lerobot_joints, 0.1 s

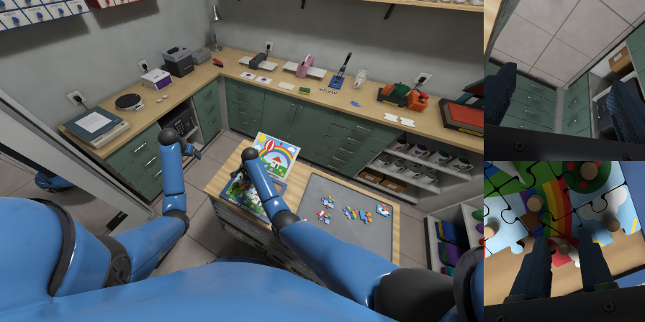R joints -26 27 69 0 -97 70, 546 14 40, 0 0 -100, 69 72 0, 30. L joints 14 20 102 5 -102 -14, 590 324 168, 35 -1 -94, 3 100 0, 94. Torso joints 765. Base. Camera 104 7 822, 59 6 -81, 9 -100 0
{"right_j1.pos": -26.2, "right_j2.pos": 27.4, "right_j3.pos": 69.1, "right_j4.pos": 0.2, "right_j5.pos": -96.6, "right_j6.pos": 70.0, "right_grip.pos": 32, "left_j1.pos": 14.3, "left_j2.pos": 19.9, "left_j3.pos": 102.2, "left_j4.pos": 5.4, "left_j5.pos": -102.5, "left_j6.pos": -13.9, "left_grip.pos": 100, "t1.pos": 765.0, "forward.pos": 0.0, "left.pos": 0.0, "turn_left.pos": 0.0}

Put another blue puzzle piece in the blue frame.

{"right_j1.pos": -26.2, "right_j2.pos": 27.4, "right_j3.pos": 69.3, "right_j4.pos": 0.2, "right_j5.pos": -96.7, "right_j6.pos": 70.0, "right_grip.pos": 32, "left_j1.pos": 14.3, "left_j2.pos": 19.9, "left_j3.pos": 102.2, "left_j4.pos": 5.4, "left_j5.pos": -102.5, "left_j6.pos": -13.9, "left_grip.pos": 100, "t1.pos": 765.0, "forward.pos": 0.0, "left.pos": 0.0, "turn_left.pos": 0.0}
